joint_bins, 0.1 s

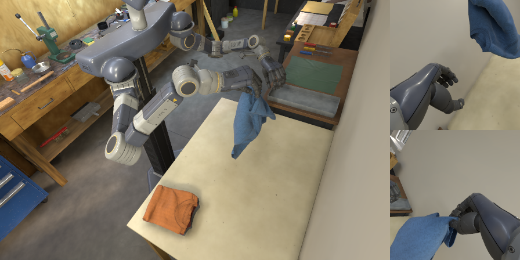R joints 47 88 -51 93 90 -56 0, 565 -96 1362, 41 40 -82, 58 58 58, 0, tips 15 40 125, 22 54 126, 3 51 127, -12 47 121, -28 49 109. L joints 73 55 -67 97 89 -54 -35, 548 246 1121, 38 -33 -86, -66 55 -50, 42, tips 15 -18 124, 21 -75 125, 4 -76 125, -13 -76 122, -27 -78 109. Torso joints 678. Base. Camera 755 -676 1859, -40 53 -75, 85 51 -10

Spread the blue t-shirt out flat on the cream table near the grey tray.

128 128 128 128 129 128 127 0 128 128 128 128 128 128 128 128 128 128 128 128 128 128 128 128 128 128 128 127 128 129 112 128 128 128 128 128 128 128 128 128 128 128 128 128 128 128 128 127 135 128
